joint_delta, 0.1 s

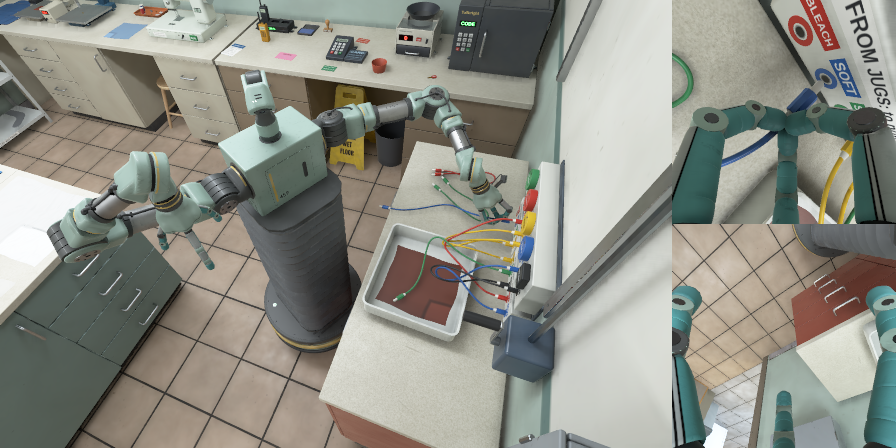R joints 163 69 -107 123 -110 162 116, 217 -344 441, 0 0 -100, 57 82 0, 142, tips 0 -82 147, 71 41 147, -71 41 147. L joints 97 71 -115 97 73 -61 -97, 566 519 104, 53 23 -82, 74 34 58, 1, tips 0 10 131, 8 -2 135, -8 0 134. Torso joints 433. Base. Camera 852 -349 1132, -51 33 -79, 63 77 -8

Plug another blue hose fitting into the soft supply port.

L497492501482506508488499t500497498i488504491m513504491 B500500500
